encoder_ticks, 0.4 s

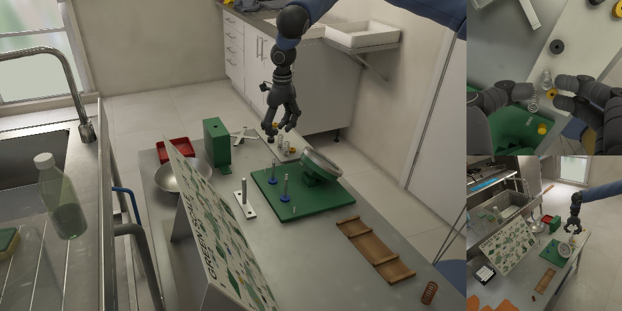R joints 126 59 -133 107 -75 14 -71, 700 -488 79, 0 0 -100, -91 -42 0, 24, tips 0 -24 158, 15 22 160, -15 23 161. Torso joints 568. Base. Camera 1150 414 650, -25 -79 -55, -95 32 -3
3486,2715,537,3265,1198,2205,1235,24,0,-24,158,15,22,160,-15,23,161,568,0,0,2048

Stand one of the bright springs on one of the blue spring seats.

3480,2717,536,3267,1201,2199,1236,25,0,-24,158,15,22,160,-15,22,161,568,0,0,2048
